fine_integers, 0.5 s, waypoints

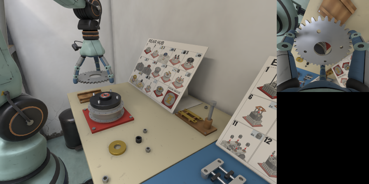R 231 127 141, 0 0 -100, 100 5 0, 142, tips 0 -80 147, 68 39 147, -69 39 147. Base. Camera 66 -462 345, 49 76 -42, 84 -54 1
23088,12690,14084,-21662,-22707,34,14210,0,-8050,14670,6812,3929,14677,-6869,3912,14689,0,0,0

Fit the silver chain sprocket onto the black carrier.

23315,4134,12395,-21732,-22734,125,12766,-100,-4039,15171,1910,727,14778,-2071,709,14889,-6,-1,0
